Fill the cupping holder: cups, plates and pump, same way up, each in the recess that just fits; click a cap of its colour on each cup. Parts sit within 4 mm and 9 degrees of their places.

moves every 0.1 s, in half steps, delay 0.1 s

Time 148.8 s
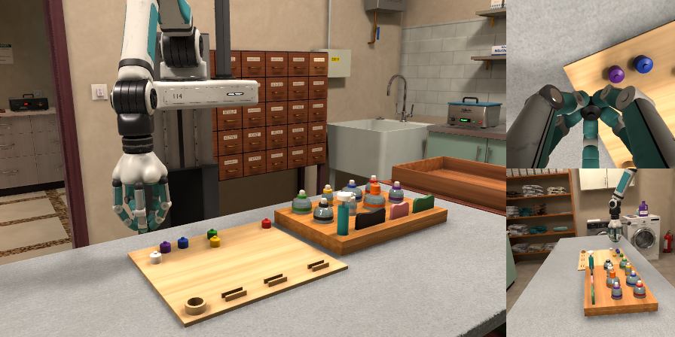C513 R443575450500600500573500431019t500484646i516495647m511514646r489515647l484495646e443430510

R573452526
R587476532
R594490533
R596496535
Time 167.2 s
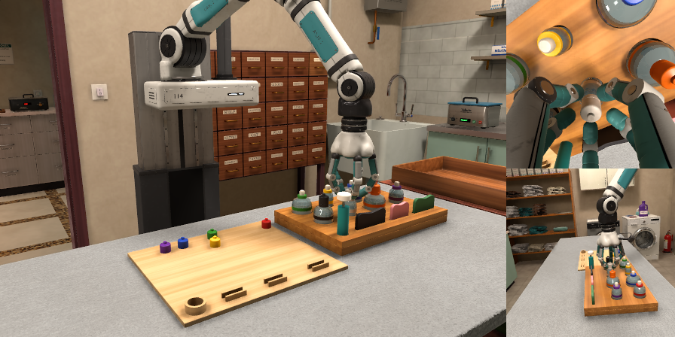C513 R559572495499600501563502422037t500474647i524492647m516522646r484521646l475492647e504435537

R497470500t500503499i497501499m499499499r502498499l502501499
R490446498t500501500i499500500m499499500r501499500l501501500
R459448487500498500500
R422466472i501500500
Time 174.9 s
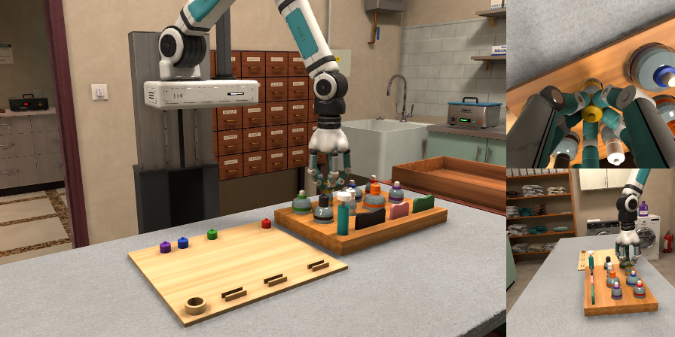C513 R548573512500600501571501429018t500485646i516495646m511515645r489514646l485495646e501425543

R496524501
hold
hold
R496502501
R496484501
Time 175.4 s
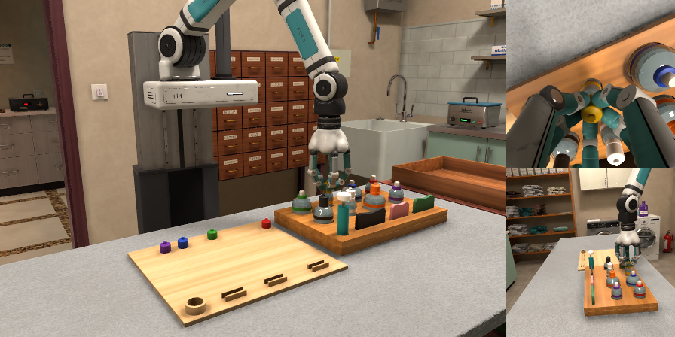C513 R548573512500600500571500429018t500485646i516495646m511515645r489514646l485495646e501426543

R496484501
hold
R496494501
hold
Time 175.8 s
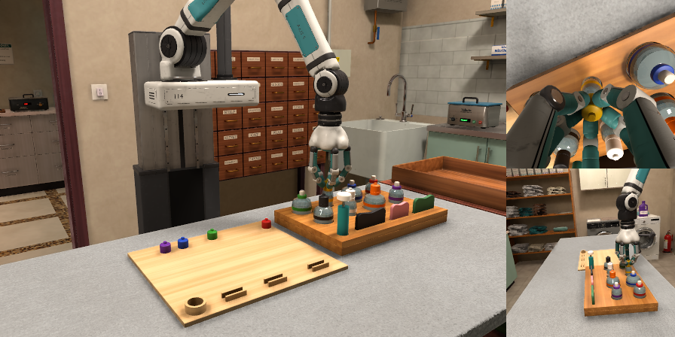C513 R548571512499600501571501429019t500485646i516495646m511515646r489515647l485495647e500424544

hold
R497506500t500507497i492503496m495493496r506492495l509502495
R496512501t500502499i497501499m498498499r502498499l503501499
R497508503t500499500i501500500m500501500r500501500l499500500
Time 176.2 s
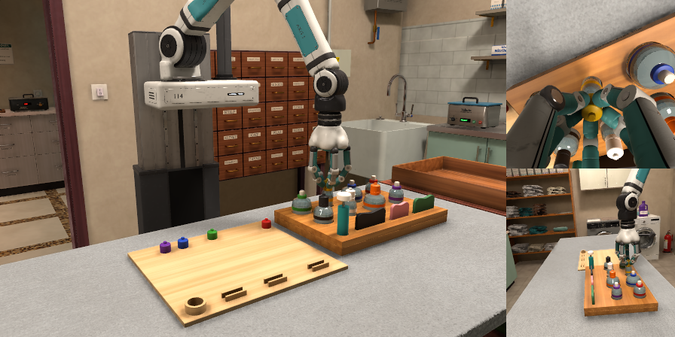C513 R548571512500600501571501429019t500484647i516495646m511515646r489515647l485495647e500424544

hold
Rt500499500m501501500r499501500l499500500
R497500500i501500500l499500500
Rt500497500i503499500m502503500r498503500l497499500
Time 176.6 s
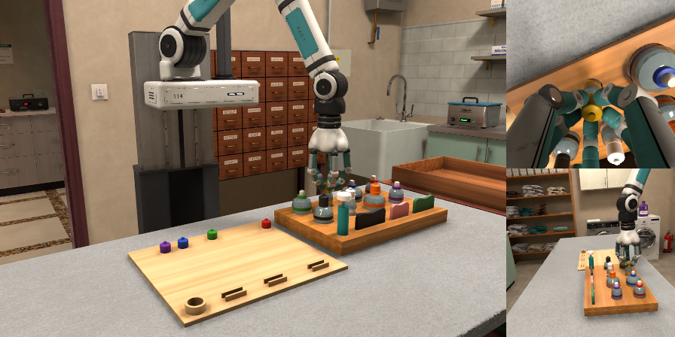C513 R548572512500600501571501429023t500482647i518494646m512517646r488516647l483495647e501425544

Rt500492500i508497500m504506500r496506500l492497500
Ri507498500r497505500l493498500
Ri504499500m502503500r498503499
hold
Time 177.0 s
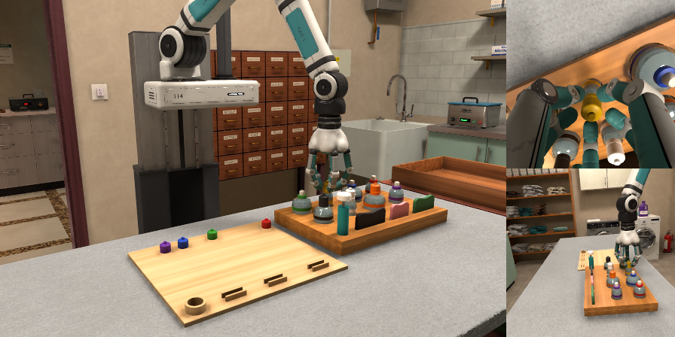C513 R548572512499600501571501429035t500475647i524492646m515521646r485521647l477492647e501425544

Rm499499500
R497494500t500501499i499500500r501499500l501500499
R497470500m499498500
R492446497500502500500
R461448480499506501500
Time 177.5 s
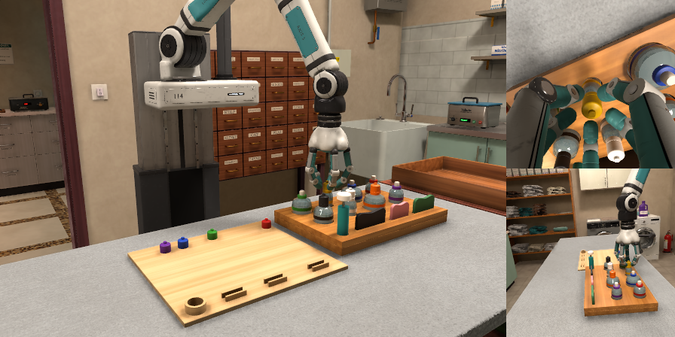C513 R548571512499600501571501429035t500475647i524492646m515521646r485521646l476492647e500423544

R427466460499512501500
R409482450500516500500
R404492448500516500500
R404498448500514500500
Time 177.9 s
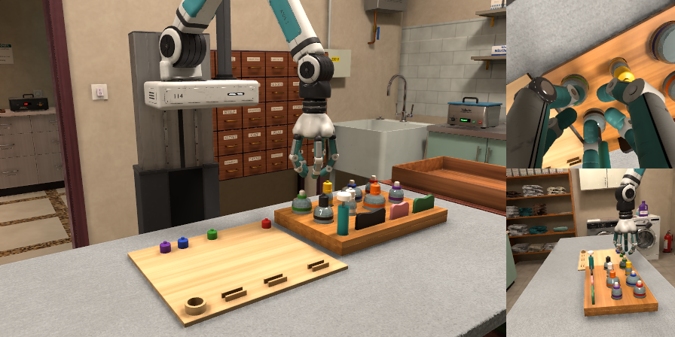C513 R534562504499600501565501424033t500476646i524492646m515520646r486520646l477492646e490416543

R404500448500514500500
R406498447499516501500
R406498447499516501500
R404498448499514501500
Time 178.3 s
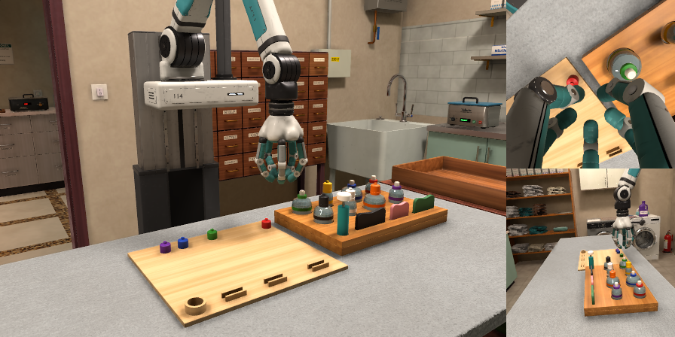C513 R514562492500600501556501417033t500476646i524492646m515520646r486520646l477492646e480414536

R404498448499514501500
R404498448500516500500
R404500448500516500500
R404500448499514501500
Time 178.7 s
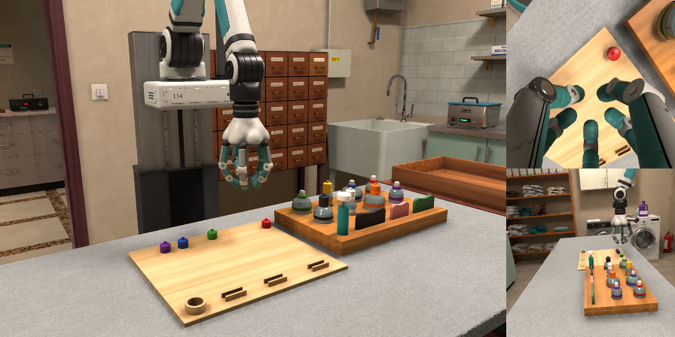C513 R493562480500600501546501411033t500476646i524492646m515520646r486520646l477492646e469414530

R406502447499514501500
R406508447497516500500
R410520451499516501500
R427548460499512501500
